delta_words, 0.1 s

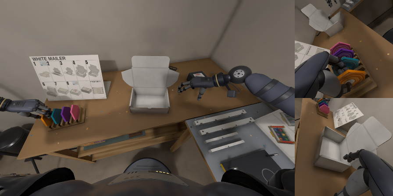R 238 428 362, -19 98 8, -91 -21 36, 96, tips 15 -12 123, 24 106 124, 6 107 125, -10 41 66, -22 39 60. L -575 498 259, 13 99 4, -95 14 -28, 24, tips 15 -27 124, 24 -66 125, 6 -66 125, -10 -40 66, -21 -39 60. Base. Head 1 52. Camera 585, 0 79 62, 100 0 0

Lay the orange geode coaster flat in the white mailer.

R right 0t500501500i500500500m500499500r500500500l500500500 L left 1 open 1t500499500i500500500m500500500r500500499l500500500 B500500500
